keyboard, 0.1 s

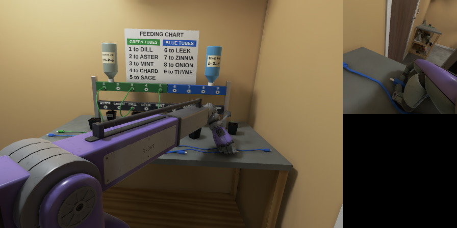R 299 404 752, 44 90 2, 6 0 -100, 0, tips 18 35 105, 19 56 103, 7 32 75, -8 28 68, -17 30 59. Base. Camera 402, 1 28 96, 100 -3 0

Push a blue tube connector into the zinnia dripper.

-
